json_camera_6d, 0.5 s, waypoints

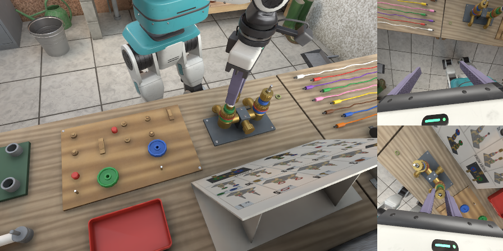R 117 -79 570, -6 56 83, -48 71 -51, 31. L 306 -468 638, -6 56 83, -82 45 -36, 128. Base. Camera 1429, 6 -56 -83
{"right": {"position": [0.117, -0.079, 0.570], "rotation": [0.874, 0.429, -0.228, -0.482, 0.709, -0.514], "gripper": 0.031}, "left": {"position": [0.306, -0.468, 0.638], "rotation": [0.568, 0.701, -0.431, -0.821, 0.446, -0.357], "gripper": 0.128}, "base": [0.000, 0.000, 0.000]}

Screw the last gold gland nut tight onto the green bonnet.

{"right": {"position": [0.115, -0.068, 0.588], "rotation": [0.874, 0.429, -0.229, -0.483, 0.709, -0.514], "gripper": 0.021}, "left": {"position": [0.306, -0.468, 0.638], "rotation": [0.568, 0.701, -0.431, -0.821, 0.446, -0.357], "gripper": 0.128}, "base": [0.000, 0.000, 0.000]}
